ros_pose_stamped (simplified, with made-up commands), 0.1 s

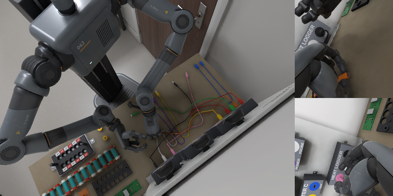R 484 -218 133, 88 48 5, 43 -74 -51, 24, tips 17 26 123, 25 67 124, 6 67 124, -13 40 66. L 486 -137 1, 26 8 -96, -60 79 -10, 4, tips 17 -31 107, 25 -59 109, 6 -44 75, -13 -40 67. Base. Camera 587 -229 911, -25 23 -94, 82 56 -8
right_pose: {position: {x: 0.4845, y: -0.2180, z: 0.1334}, orientation: {x: -0.689, y: 0.014, z: -0.630, w: 0.359}}
right_gripper: {position: 0.0241}
right_thumb: {thumb_x: 0.0168, thumb_y: 0.0264, thumb_z: 0.1234}
right_index: {index_x: 0.0254, index_y: 0.0672, index_z: 0.1244}
right_middle: {middle_x: 0.0056, middle_y: 0.0669, middle_z: 0.1241}
right_ring: {ring_x: -0.0131, ring_y: 0.0399, ring_z: 0.0663}
left_pose: {position: {x: 0.4856, y: -0.1370, z: 0.0012}, orientation: {x: -0.322, y: 0.936, z: -0.004, w: 0.139}}
left_gripper: {position: 0.0037}
left_thumb: {thumb_x: 0.0168, thumb_y: -0.0310, thumb_z: 0.1072}
left_index: {index_x: 0.0250, index_y: -0.0586, index_z: 0.1088}
left_middle: {middle_x: 0.0056, middle_y: -0.0438, middle_z: 0.0754}
left_ring: {ring_x: -0.0131, ring_y: -0.0401, ring_z: 0.0672}
base: {forward: 0.0000, left: 0.0000, turn_left: 0.000}

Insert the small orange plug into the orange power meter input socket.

right_pose: {position: {x: 0.4851, y: -0.2179, z: 0.1333}, orientation: {x: -0.689, y: 0.014, z: -0.630, w: 0.359}}
right_thumb: {thumb_x: 0.0169, thumb_y: 0.0257, thumb_z: 0.1232}
right_index: {index_x: 0.0250, index_y: 0.0677, index_z: 0.1245}
right_middle: {middle_x: 0.0056, middle_y: 0.0668, middle_z: 0.1242}
right_ring: {ring_x: -0.0134, ring_y: 0.0398, ring_z: 0.0655}
left_pose: {position: {x: 0.4863, y: -0.1365, z: -0.0010}, orientation: {x: -0.323, y: 0.936, z: -0.004, w: 0.139}}
left_gripper: {position: 0.0001}
left_thumb: {thumb_x: 0.0178, thumb_y: -0.0330, thumb_z: 0.1072}
left_index: {index_x: 0.0250, index_y: -0.0536, index_z: 0.1088}
left_middle: {middle_x: 0.0056, middle_y: -0.0439, middle_z: 0.0755}
left_ring: {ring_x: -0.0131, ring_y: -0.0401, ring_z: 0.0673}
base: {forward: 0.0001, left: 0.0000, turn_left: 0.000}
